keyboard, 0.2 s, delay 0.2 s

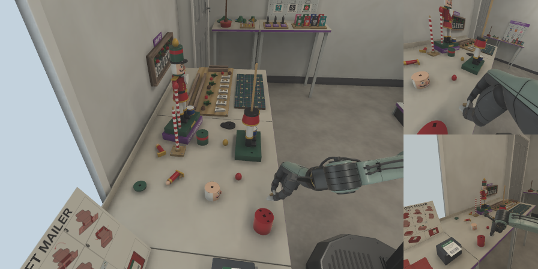R 225 664 547, -37 93 1, 5 0 100, 6, tips 19 38 148, 21 73 150, 8 53 78, -14 50 69. Base. Camera 739, -2 61 80, 100 3 0

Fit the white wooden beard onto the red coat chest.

> a2 r5 s4 q3 l8 x6 thumb 1 1 0 ring 0 1 0
